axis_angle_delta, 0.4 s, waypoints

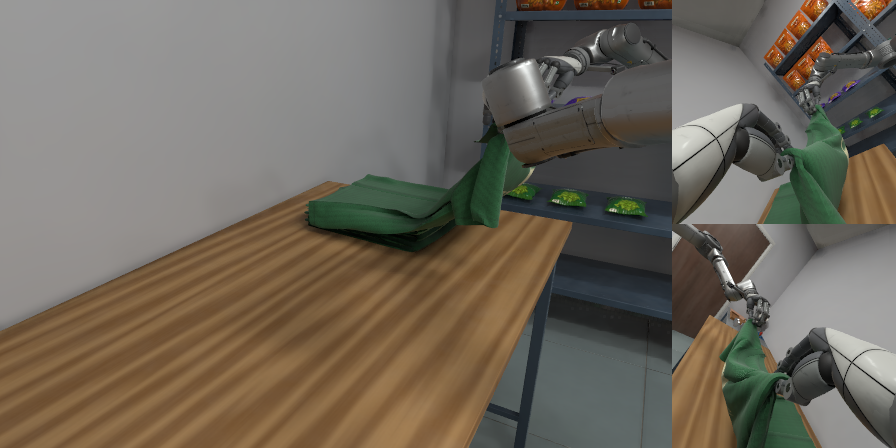R 678 -183 307, 25 50 -83, 28 78 55, 0, tips 18 44 133, 26 61 136, 6 60 136, -11 53 132. L 661 112 308, 31 -59 -75, -26 70 -66, 1, tips 18 -44 133, 25 -61 135, 6 -62 135, -11 -56 131. Base. Camera 369 1051 475, 54 -76 -36, -82 -58 0

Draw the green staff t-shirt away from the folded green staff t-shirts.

right position: -0.1 0.0 -1.3; rotation: 0.06 -1.00 0.07 5.5; thumb: 0.1 1.5 -0.6; index: -0.2 -1.2 -0.4; middle: 0.0 -0.6 -0.3; ring: 0.0 0.0 0.0
left position: -0.1 0.0 -1.4; rotation: 0.11 -0.99 -0.07 5.3; gripper: 0.0; thumb: 0.1 -1.5 -0.6; index: -0.1 0.9 -0.3; middle: -0.1 0.5 -0.3; ring: 0.0 0.0 0.0
base: 0.0 0.0 0.0
